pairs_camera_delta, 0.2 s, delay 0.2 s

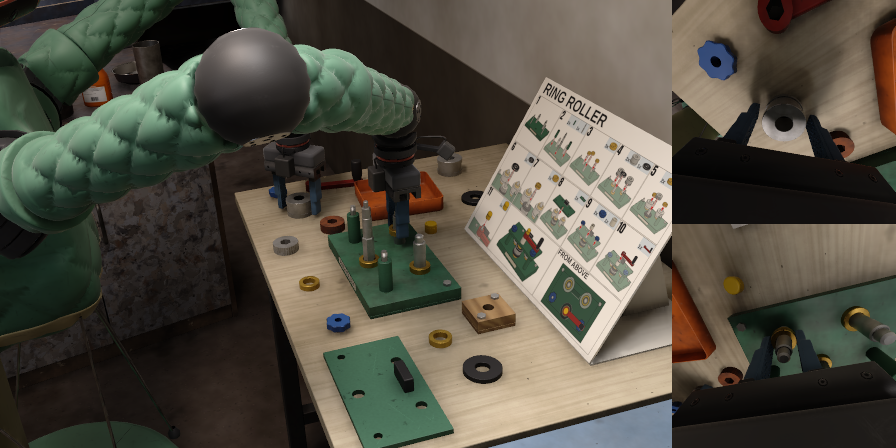R 107 2 1374, 7 88 47, 26 44 -86, 32. L -72 -38 1559, 7 88 46, 87 17 -46, 66. Camera 700, -8 -88 -46

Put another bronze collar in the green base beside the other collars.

R: position x=+2 y=+17 z=+9 rotation rx=+0.0 ry=+0.0 rz=+0.0 grip=-10 | L: position x=+0 y=+0 z=+0
